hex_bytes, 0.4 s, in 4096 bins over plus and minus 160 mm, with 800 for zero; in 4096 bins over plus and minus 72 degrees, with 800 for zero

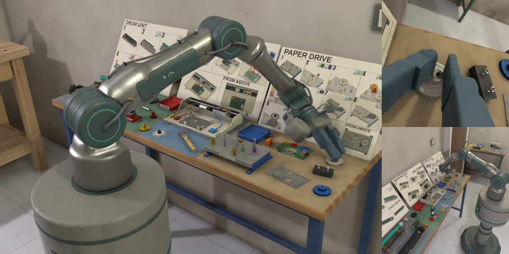R 413 710 1140, 43 57 -70, -78 -15 -61, 13. Base. Camera 741, -3 46 89, 100 6 0

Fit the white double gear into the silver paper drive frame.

8EB86870F7FE7FD809E2F800800800
